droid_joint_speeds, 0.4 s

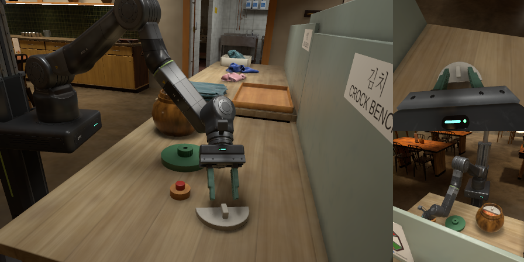R joints 17 69 66 -69 44 -65, 695 -377 62, 11 -72 -69, -99 -16 0, 44. Torso joints 443. Camera 661 -886 435, -7 92 -39, 100 9 4

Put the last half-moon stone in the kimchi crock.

[0.04, 0.12, -0.10, -0.04, -0.03, 0.02, 0.60, 0.000]
